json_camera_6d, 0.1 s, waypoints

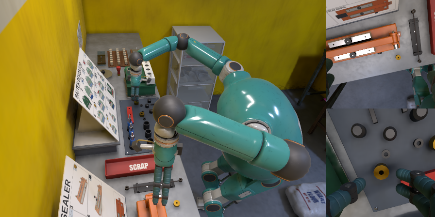R -154 -71 1345, -6 77 64, -7 63 -77, 41, tips 0 -29 146, 12 29 147, -12 29 147. L -2 188 659, -7 77 63, 8 -63 78, 126, tips 0 75 145, 12 -74 147, -12 -74 147. Base. Camera 862, 7 -77 -63
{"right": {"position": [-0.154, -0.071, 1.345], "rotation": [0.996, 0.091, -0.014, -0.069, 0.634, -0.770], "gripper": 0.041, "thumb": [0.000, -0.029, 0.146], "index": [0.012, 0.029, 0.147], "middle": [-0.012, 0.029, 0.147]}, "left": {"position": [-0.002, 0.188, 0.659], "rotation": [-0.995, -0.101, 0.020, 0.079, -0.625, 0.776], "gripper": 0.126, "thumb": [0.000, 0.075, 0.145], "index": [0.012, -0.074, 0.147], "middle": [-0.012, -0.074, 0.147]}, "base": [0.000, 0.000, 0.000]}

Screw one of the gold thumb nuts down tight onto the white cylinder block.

{"right": {"position": [-0.154, -0.069, 1.347], "rotation": [0.996, 0.088, -0.016, -0.069, 0.637, -0.767], "gripper": 0.039, "thumb": [0.000, -0.027, 0.146], "index": [0.012, 0.026, 0.147], "middle": [-0.012, 0.027, 0.147]}, "left": {"position": [-0.002, 0.188, 0.659], "rotation": [-0.995, -0.101, 0.020, 0.079, -0.625, 0.777], "gripper": 0.126, "thumb": [0.000, 0.075, 0.145], "index": [0.012, -0.074, 0.147], "middle": [-0.012, -0.074, 0.147]}, "base": [0.000, 0.000, 0.000]}
